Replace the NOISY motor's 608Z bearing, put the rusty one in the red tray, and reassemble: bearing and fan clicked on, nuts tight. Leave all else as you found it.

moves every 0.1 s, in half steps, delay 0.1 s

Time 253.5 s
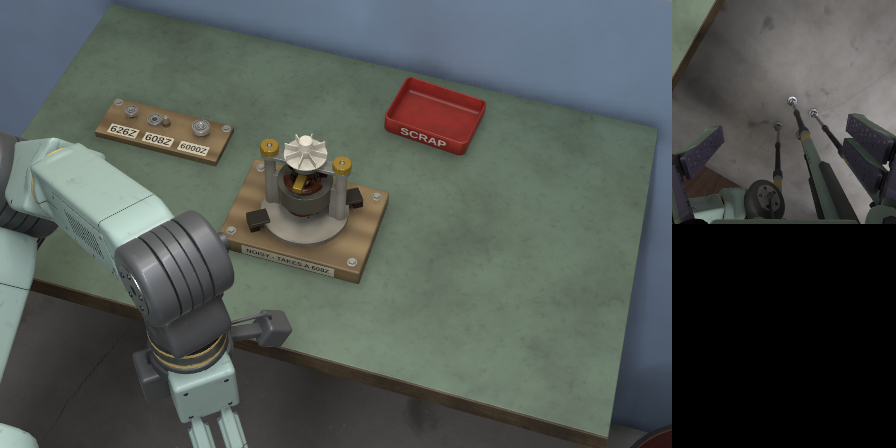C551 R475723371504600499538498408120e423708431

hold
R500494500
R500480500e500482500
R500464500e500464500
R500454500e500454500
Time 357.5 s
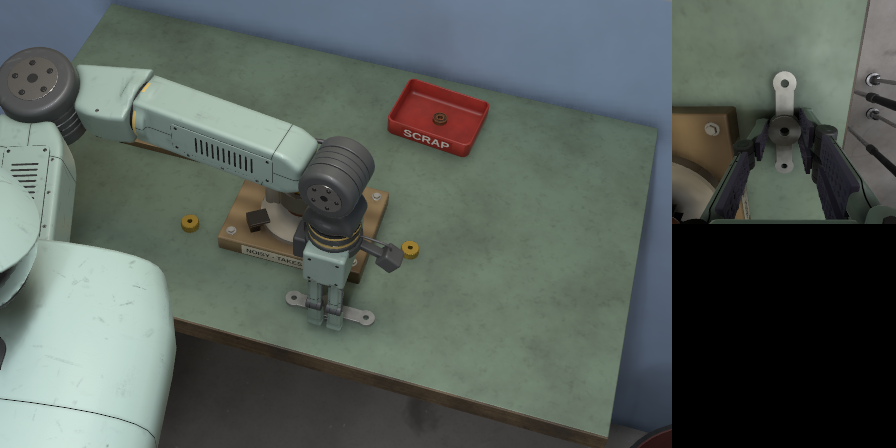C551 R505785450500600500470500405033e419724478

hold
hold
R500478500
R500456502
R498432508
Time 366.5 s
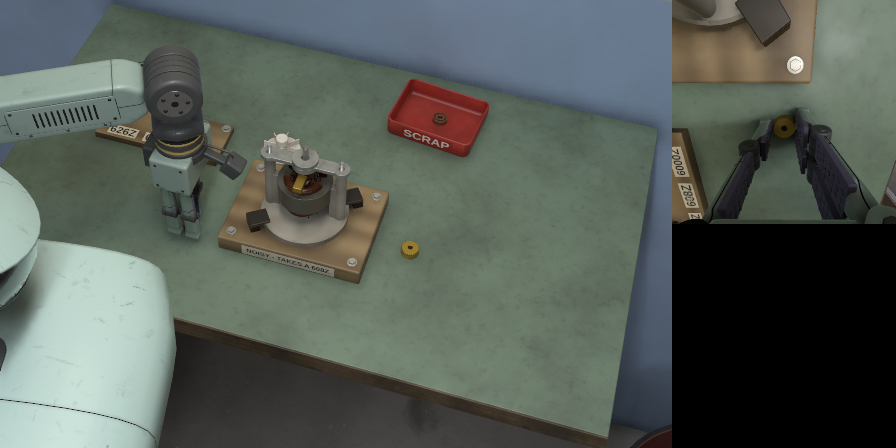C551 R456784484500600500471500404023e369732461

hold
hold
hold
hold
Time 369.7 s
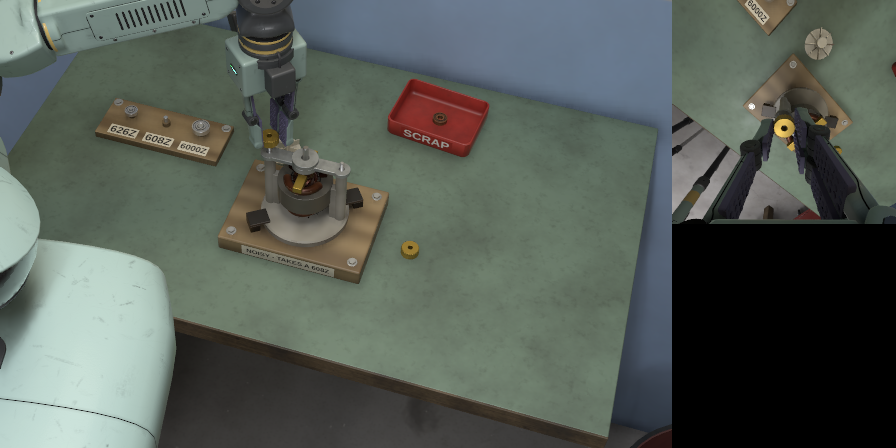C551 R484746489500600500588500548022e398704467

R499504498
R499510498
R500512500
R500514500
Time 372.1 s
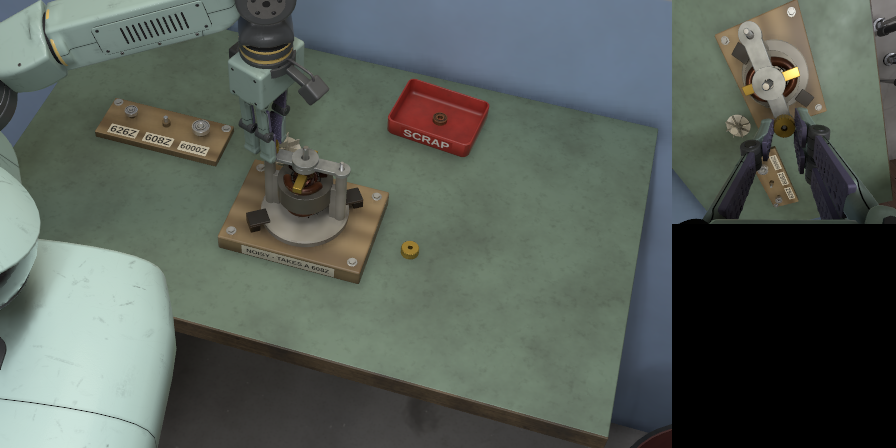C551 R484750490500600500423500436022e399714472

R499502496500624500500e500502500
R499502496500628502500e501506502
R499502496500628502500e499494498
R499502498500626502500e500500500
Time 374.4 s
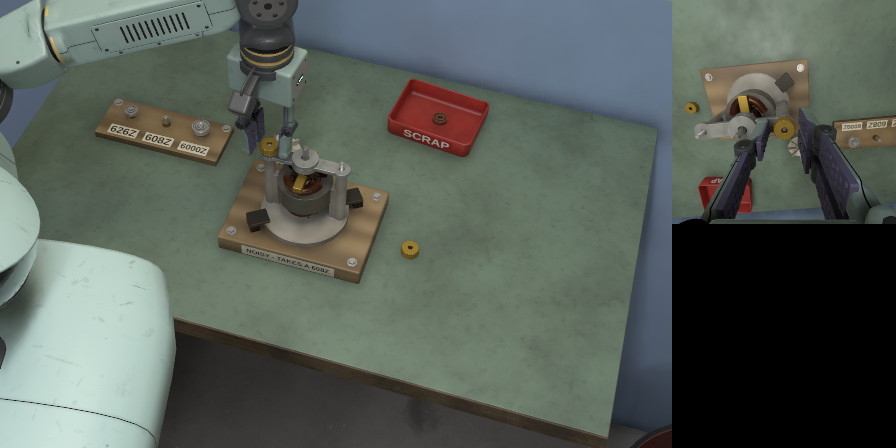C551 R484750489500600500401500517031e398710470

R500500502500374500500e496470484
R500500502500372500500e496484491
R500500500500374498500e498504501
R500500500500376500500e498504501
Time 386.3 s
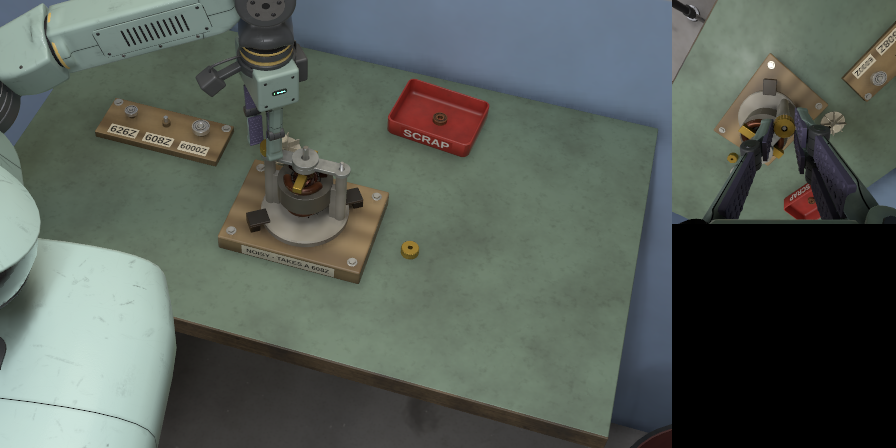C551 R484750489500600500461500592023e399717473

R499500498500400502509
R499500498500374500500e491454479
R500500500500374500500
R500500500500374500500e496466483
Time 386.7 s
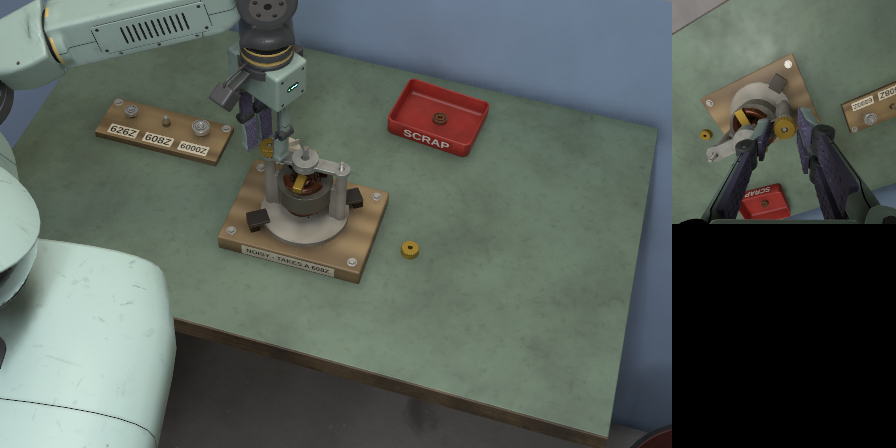C551 R484750489500600500412500548032e398709469

R500500500500376500500e498484491
R500500500500374500500e497492495
R500500500500374500500e499494498
R500500500500374500500e500504502
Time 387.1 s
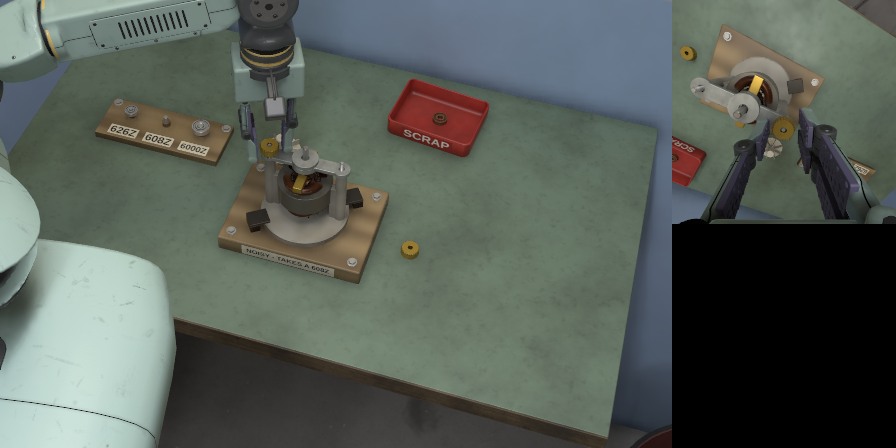C551 R484750489500600500407500462032e398706468

R500500500500376500500e498500500
R500500500500374500500e500504502
R500500500500376500500e498500500
R500500500500374500500e500502500
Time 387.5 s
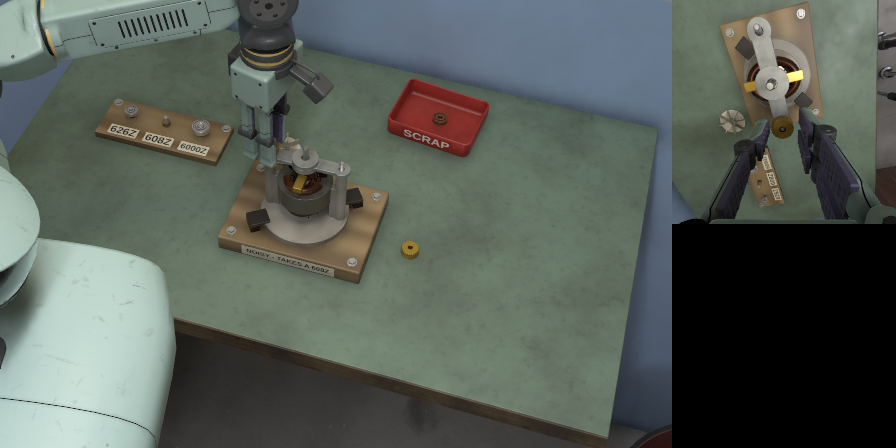C551 R484750489500600500471500404032e398706468

R500500502500374500500e500504502
R500500500502374500500e500500500
R500500500502374500500e500498500
R500500500500376500500e499494496
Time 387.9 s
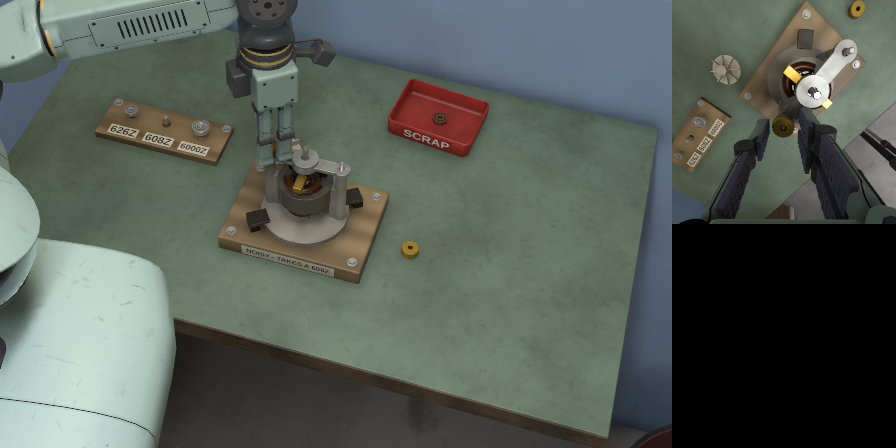C551 R484750489500600500547500412032e398707468

R500500500500374500500e500502500
R500500500500374500500e500498498
R500500500500376500500e500502502
R500500500500374500500e500502502
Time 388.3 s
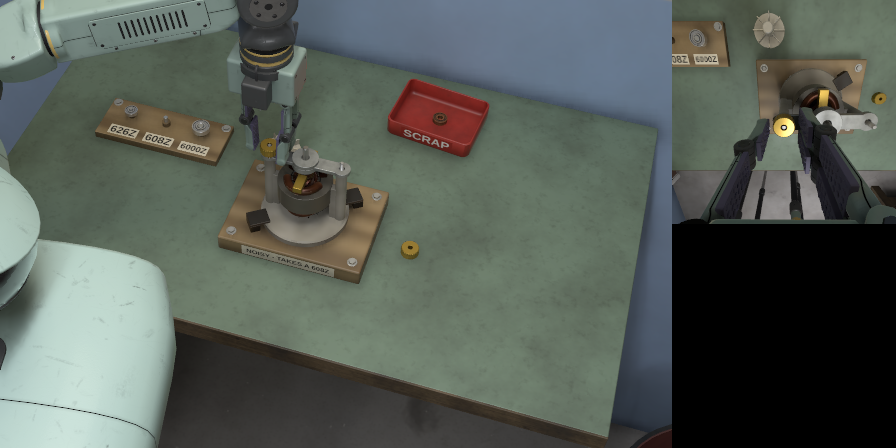C551 R484750489500600500600500492032e398706468

R500500500500374500500e500502502
R500500500500374500500e501504502
R500500500500372500500e500496498
R500500500500372500500
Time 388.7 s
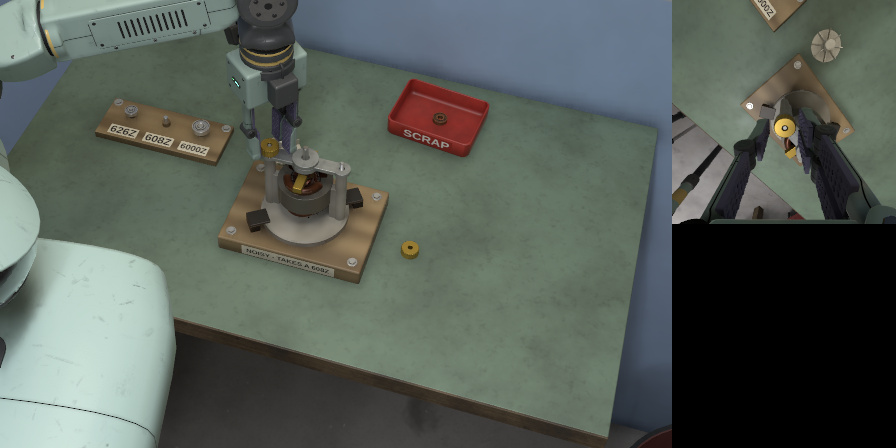C551 R484750489500600500569500572032e398706468

R500500500500382500500
R500500500500426500500
R500500500500468500500
hold
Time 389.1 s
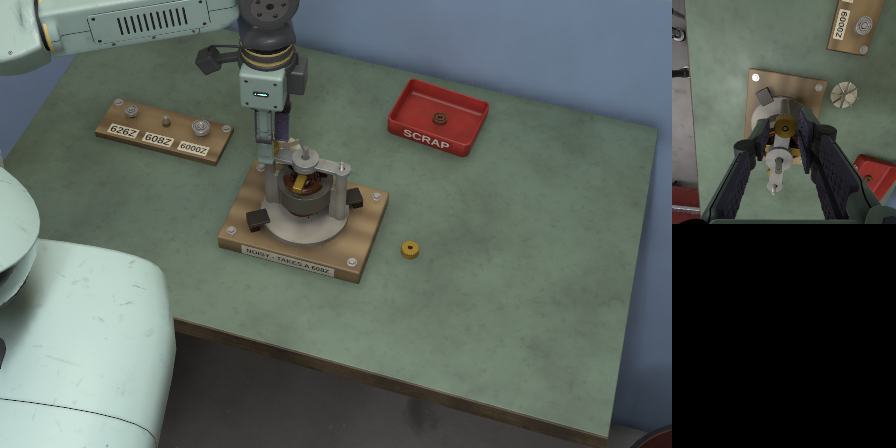C551 R484750489500600500511500599032e398701465

hold
R500500500500548500468e498526514
R500500500500596500500
R500500500500616500500
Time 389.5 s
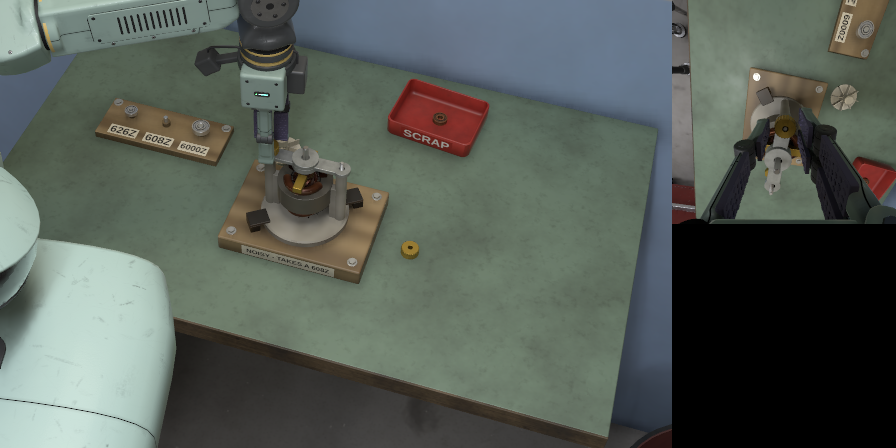C551 R484750489500600500519500598030e398702465

R500500498500618500500
R500500498500622500500
R500500498500620500500e509548523
R500500498500618500500e505530514
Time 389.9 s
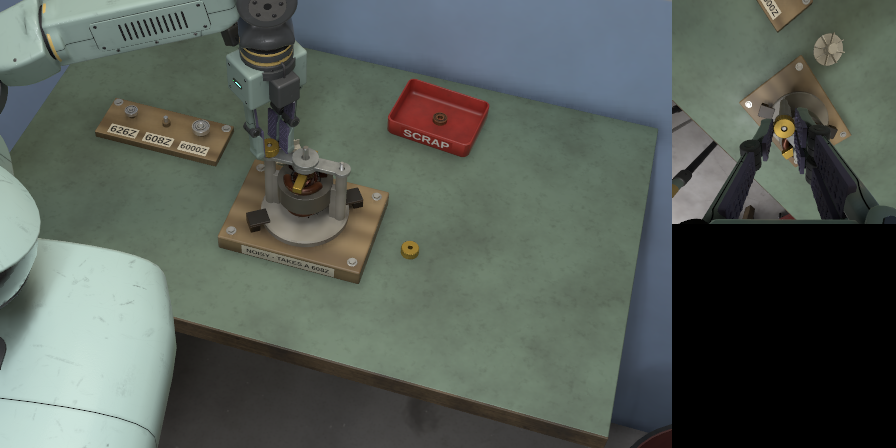C551 R484750489500600500586500551023e398711470

R500500498498620500500e503510505
R500500498500620500500
R500500498500618500500e502500500
R500500498500618502500e502500500
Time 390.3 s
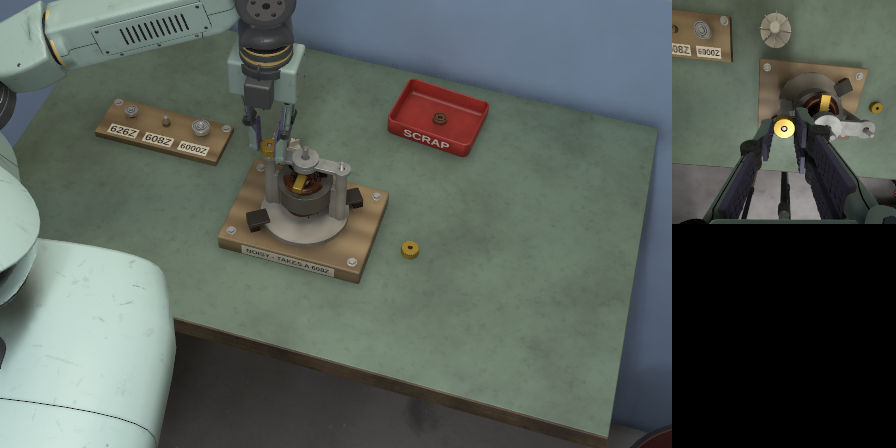C551 R484750489500600500595500469022e399715472

R500500498500618502500e501490496
R500500498500618502500
R501500496500618500500e500496498
R501500496500618500500
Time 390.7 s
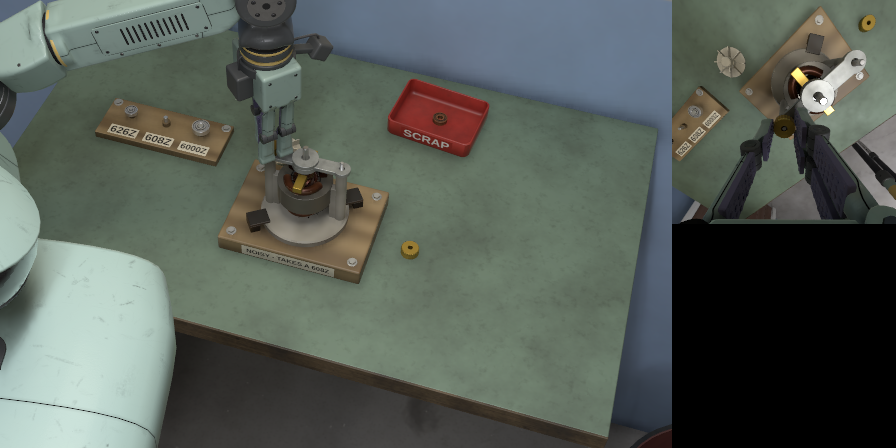C551 R484750489500600500531500405022e399715472

R501500496500620500500e499488496
R499500498500620500500
R499500496500620500500e500498500
R499500498500622502500e502500500
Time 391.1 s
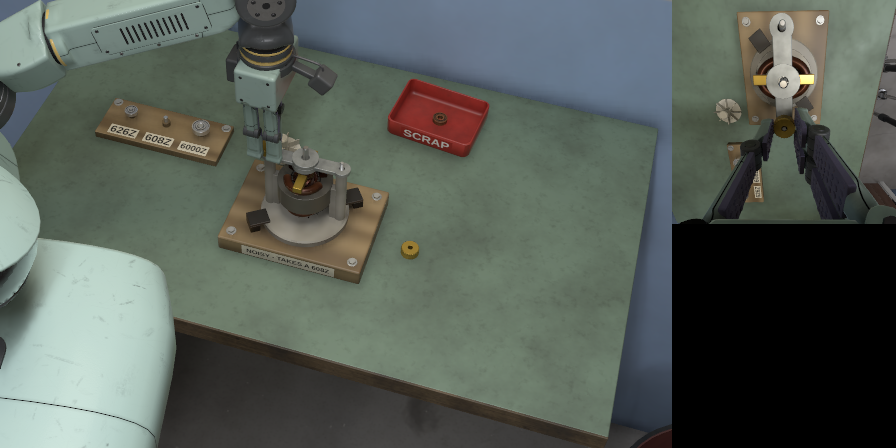C551 R484751489500600500450500413022e399715472

R499500496500618500500e500494498
R499500498500600500500e499490496
R499500498500578500500
R499500498500566500500
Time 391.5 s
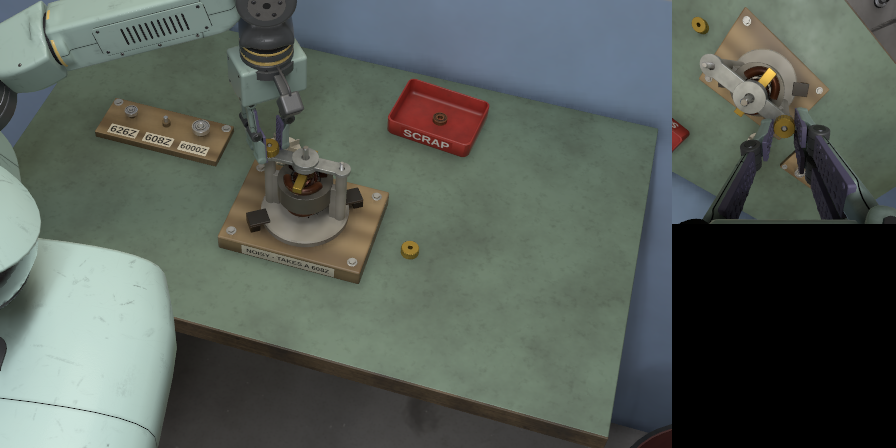C551 R484751489500600500406500465022e399714472

R499500498500566502500e502500500
R499500498500566502500e499488496
R498500500500566500500
R498500500500566500500
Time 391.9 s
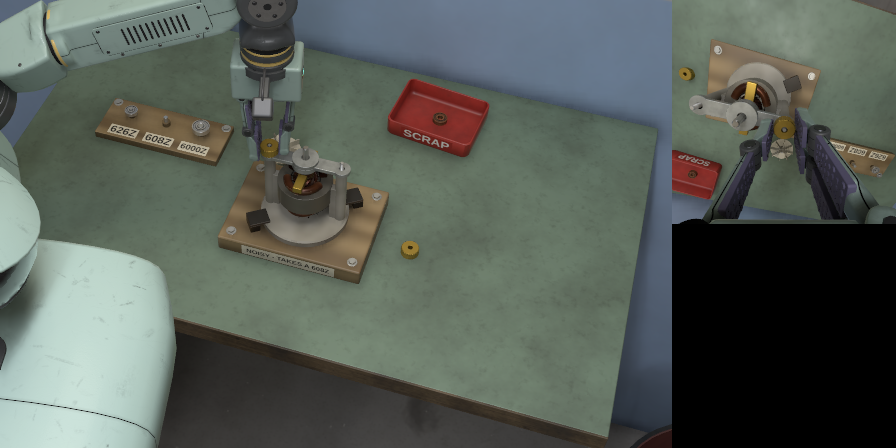C551 R484751489500600500400500510023e399714472

R499500498500562500500e501506502
R500500498500540500500
hold
R500498500500506500500
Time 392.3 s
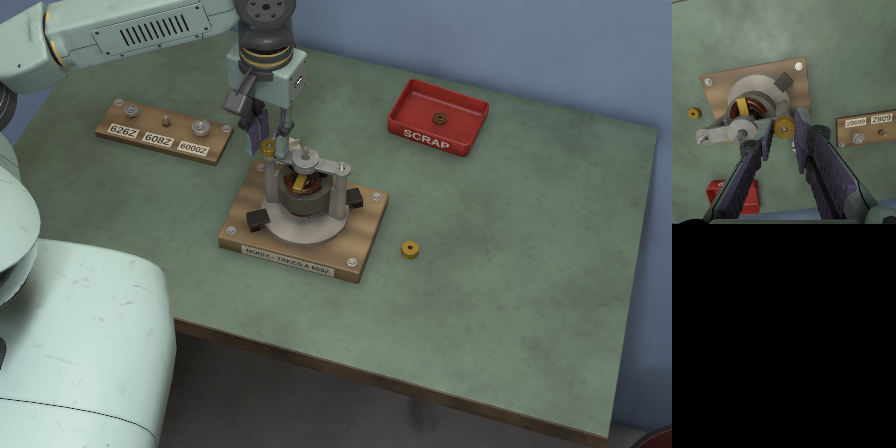C551 R484751489500600500411500546023e399715472

hold
hold
hold
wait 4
R500496498500520500500
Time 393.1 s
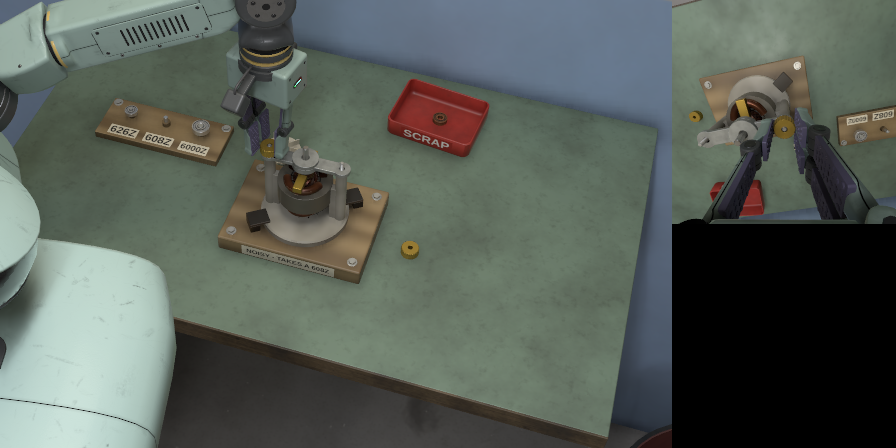C551 R484751489500600500412500548023e399715472

R500496498500540500500
R499496498500550500500
R499498498500548500500e500494498
R500498498500532500500
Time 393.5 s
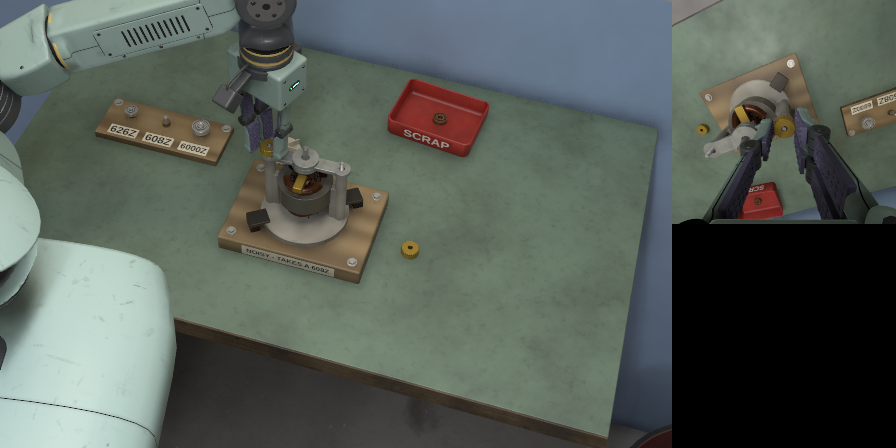C551 R484750489500600500427500568023e399717473

R500498498
hold
hold
R500498498500518500500
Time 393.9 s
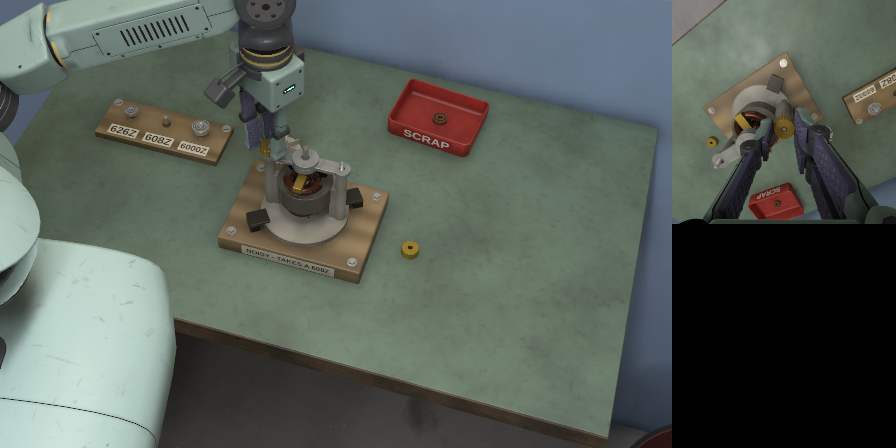C551 R484750489500600500434500575023e399716472

R500498498500534500500
R500498498500546500500
R500498498498544500500
R500498498498530500500
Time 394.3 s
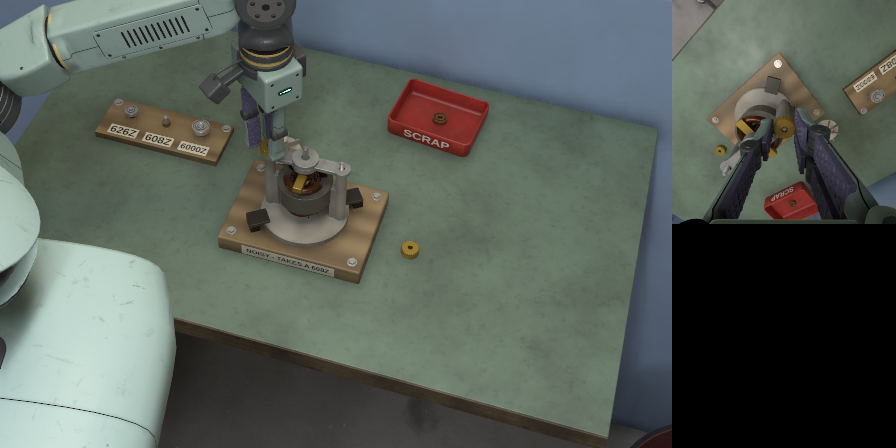C551 R484750489500600500449500586023e399718473

R500498498500514500500
hold
hold
R500498498500502500511
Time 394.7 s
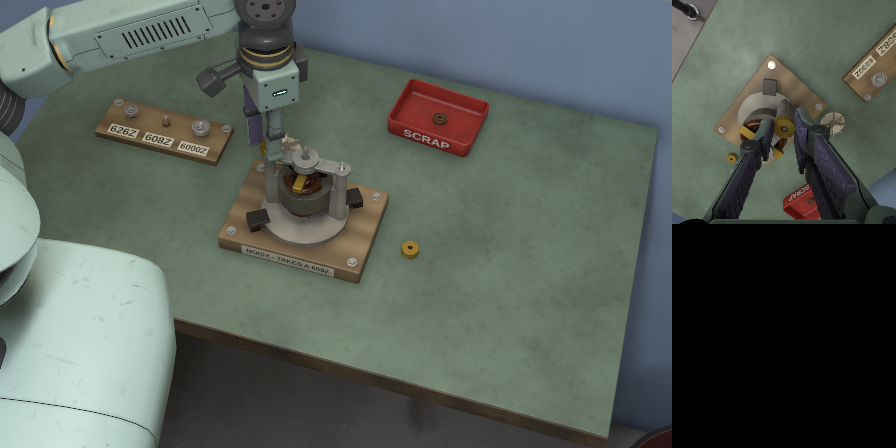C551 R484750489500600500461500592022e400719474

hold
hold
hold
hold
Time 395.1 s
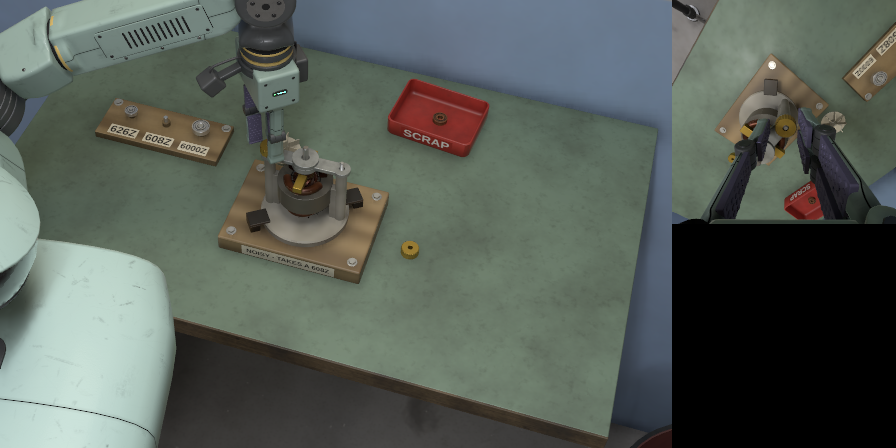C551 R484750489500600500461500592034e400719474

hold
hold
hold
R500502502
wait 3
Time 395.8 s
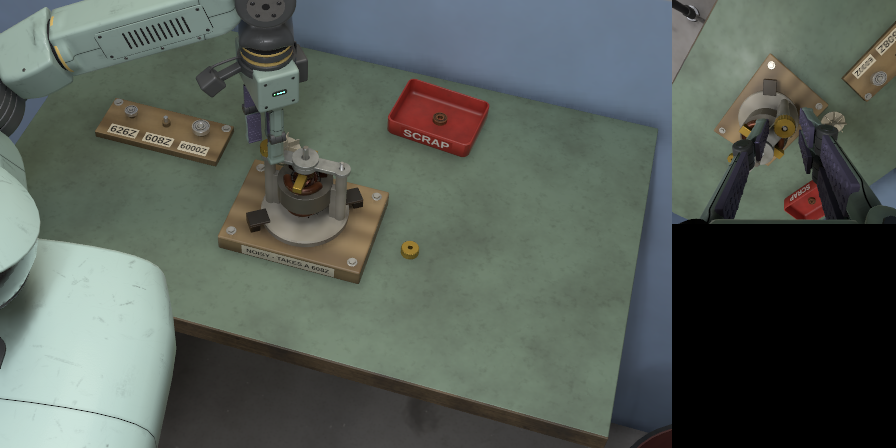C551 R484750489500600500461500592034e400719474

R499484498505494497506
R499468498512486493500
R501460494523474481500
R509464490530460472500
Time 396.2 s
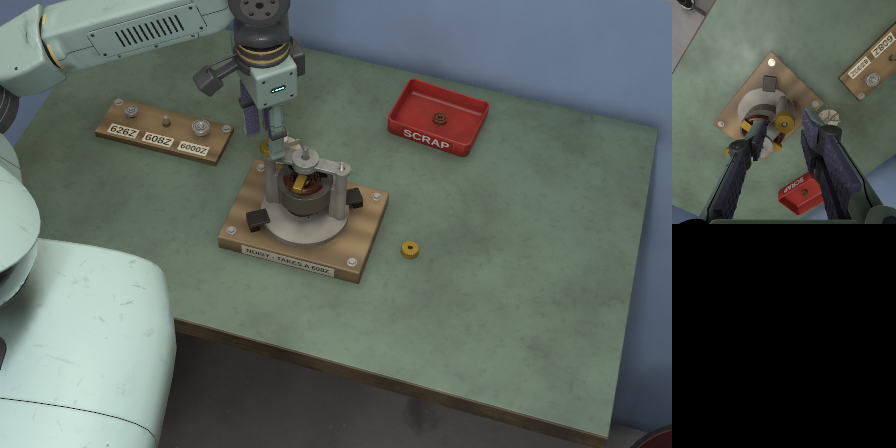C551 R484746489504600506455496589040e399717473

R533474484526446463500
R562484477517438457500
R588496469506432454500
R600502466498432452500
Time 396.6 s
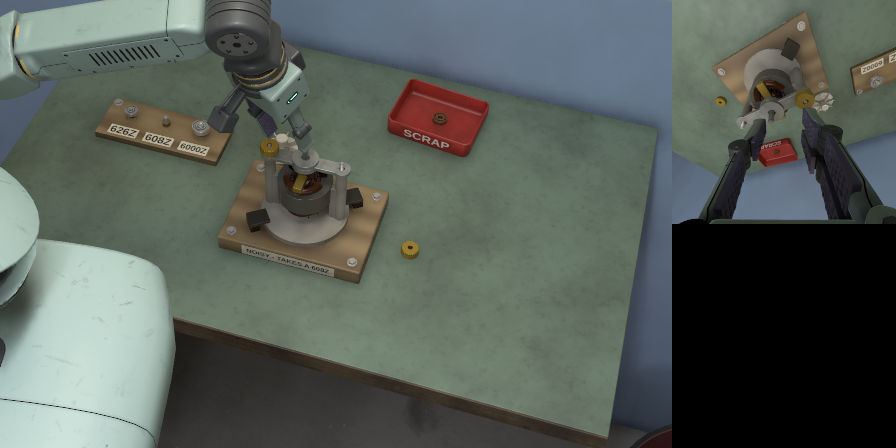C551 R495742484524593529420502559040e394712469

R603508467490434452500e551500517
R599512467483434452500e565526529
R585520472475432461500e570524526
R567530480468430471500e568512517
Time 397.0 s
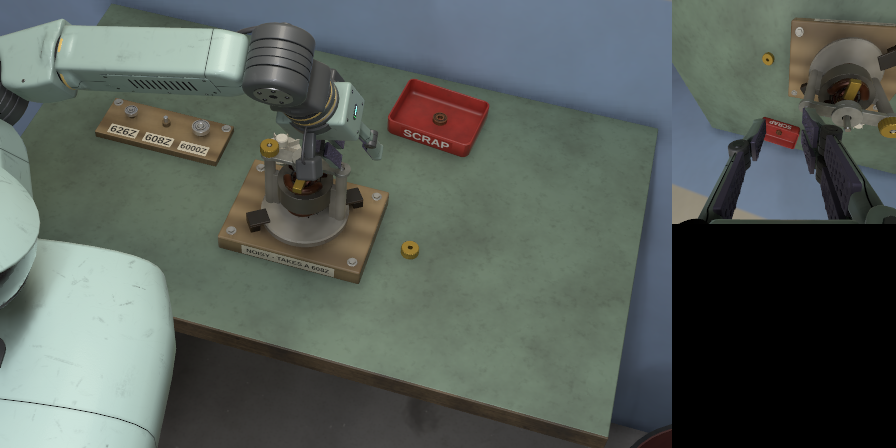C551 R515744478537586535407533515040e406714473

R551538488461428484500
R537544493457430491500
R530548495455428497500
R526550494458426502500
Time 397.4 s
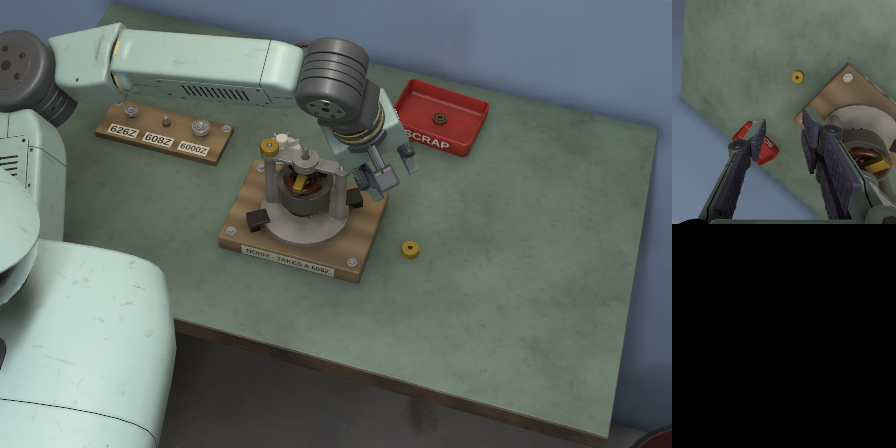C551 R523751476530591527414538465040e416714475

R526548494461426507500
R526548496465426508500
R526548496468430511500
R523552498474436514500
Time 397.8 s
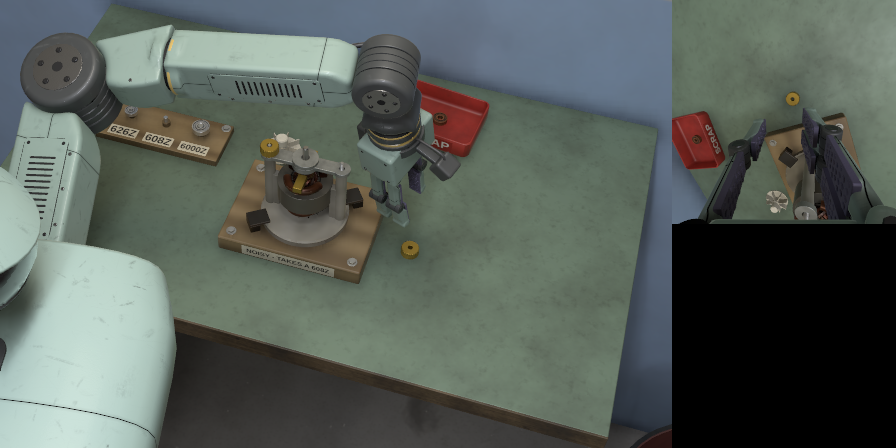C551 R529763475513599511449516415040e432717476

R519556499480452515500
R511558499484472514500
R504552499489486510500e525514500
R502538500497496505500
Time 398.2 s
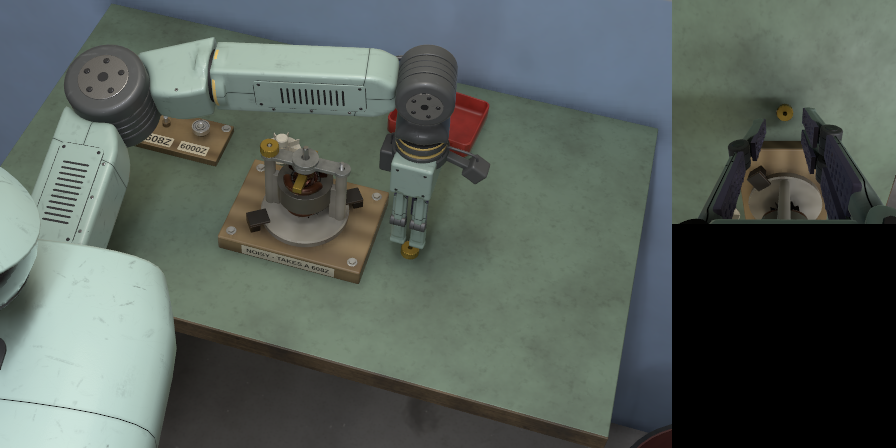C551 R532773475501600501470501404040e440720476

R500518500
R500508500
hold
hold
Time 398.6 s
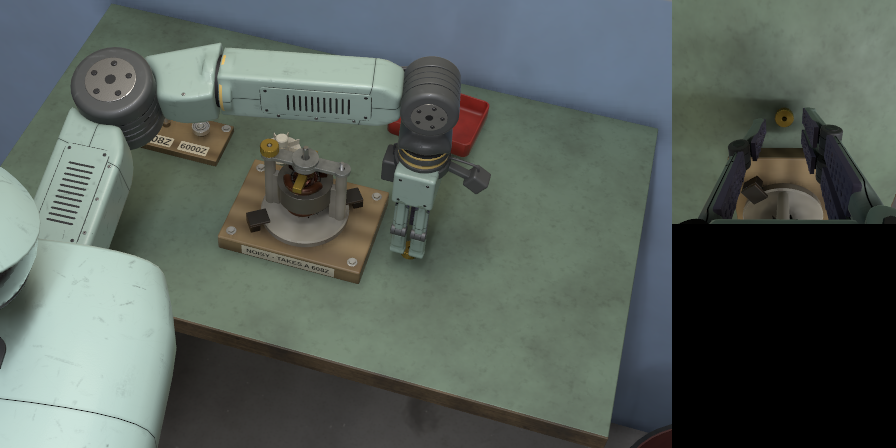C551 R532777475500600500471500404040e441721476

R500508500500500500493
R500518500
R500524500
R500524500
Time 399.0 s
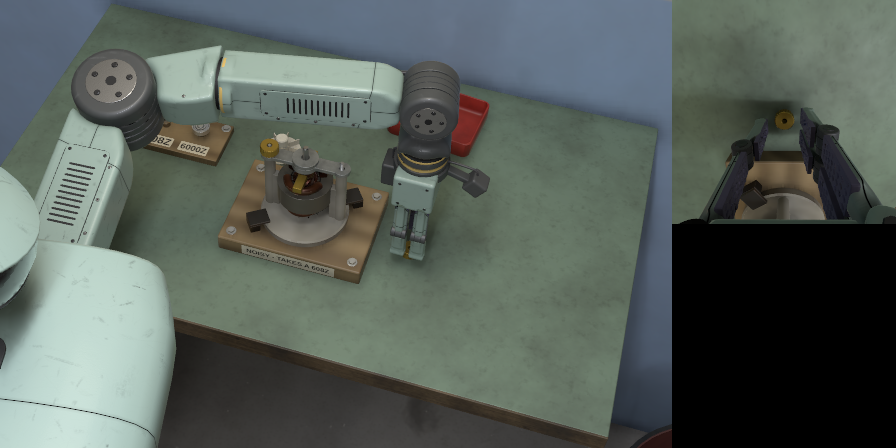C551 R532780475500600500471500404033e441723476

R500522500
R500520500
hold
R500504500
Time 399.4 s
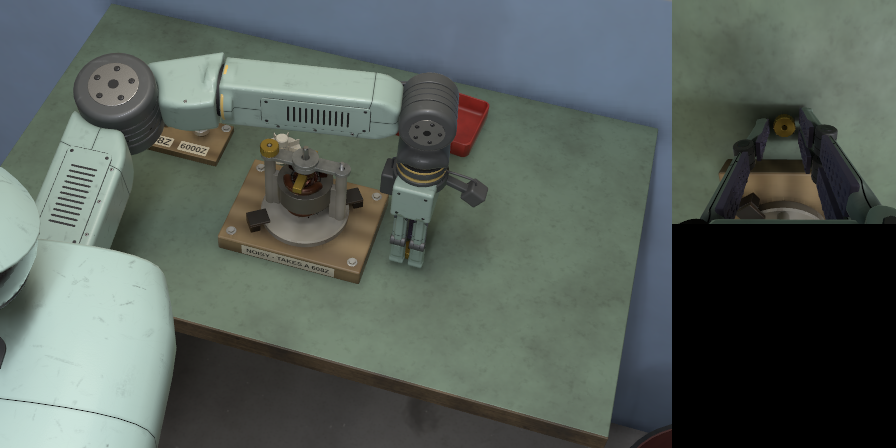C551 R532784475500600500471500404033e441724477

hold
hold
R500500500500500500467
hold
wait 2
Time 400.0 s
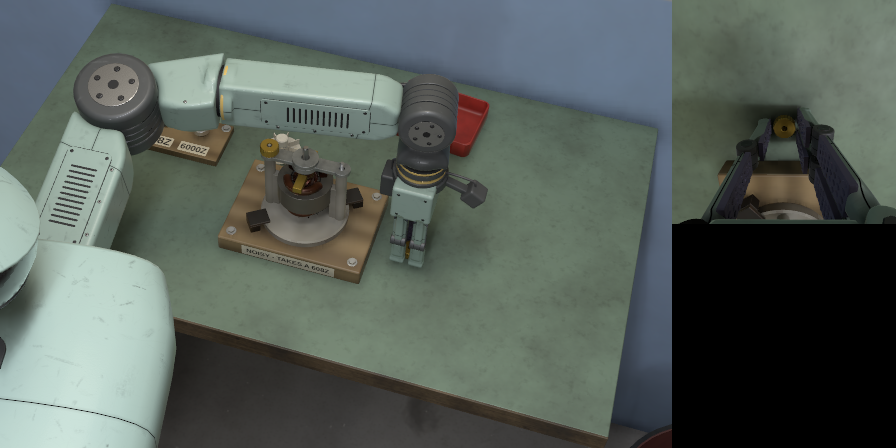C551 R532784475500600500471500404023e441724477

hold
hold
hold
hold
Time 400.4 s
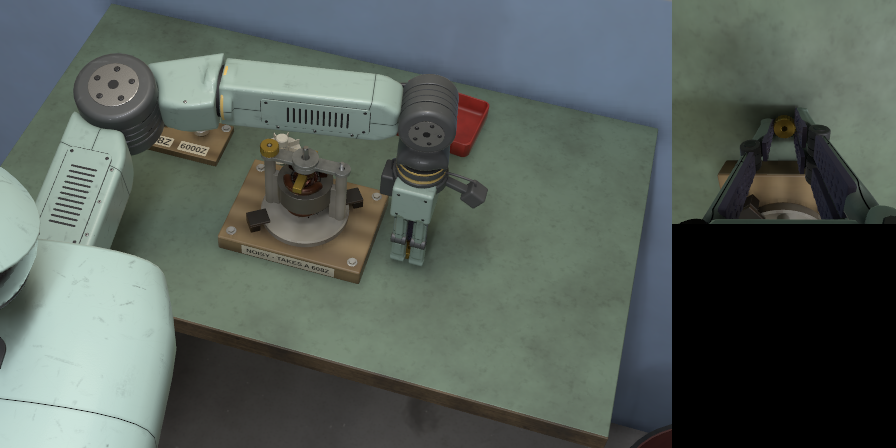C551 R532784475500600500471500404023e441724477

hold
hold
R500480500
R498458500500498500500
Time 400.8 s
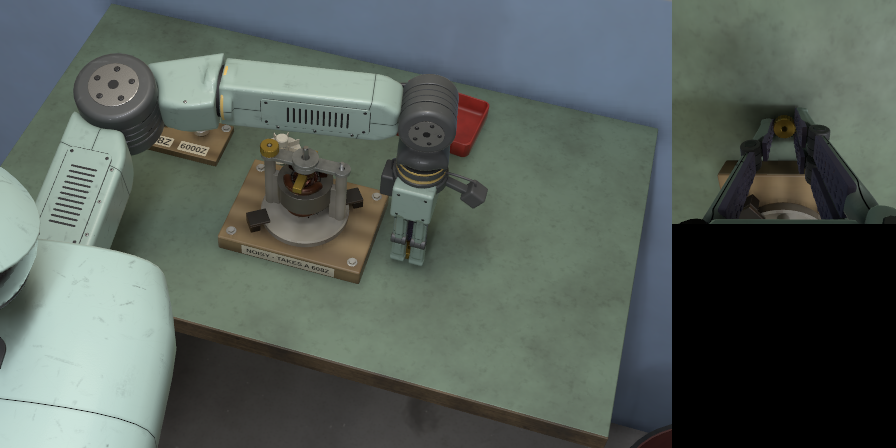C551 R532783475500600500471500404022e441724477

R496434501500488500500
R491420504500474500500
R482416506498450500500
R475424508500432500500
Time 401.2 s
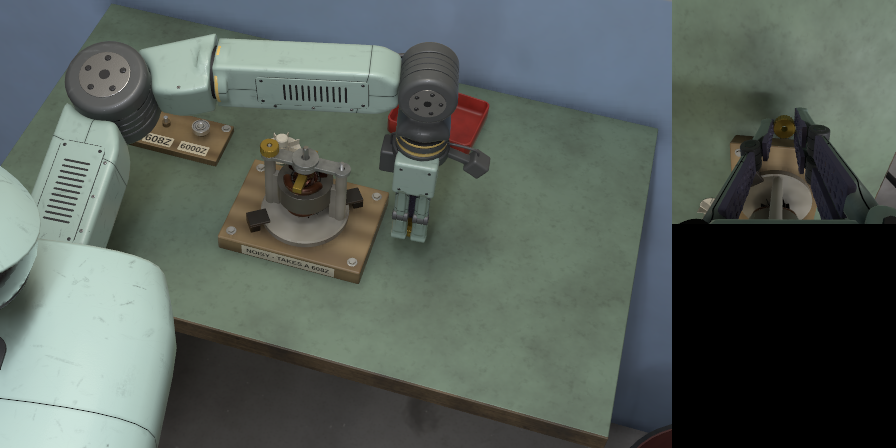C551 R530767475500600500490500400022e440716475

R473434510500424500500
R473434510500420500500
R471436509500418502500e481478493
R471438507500420502500e483486496
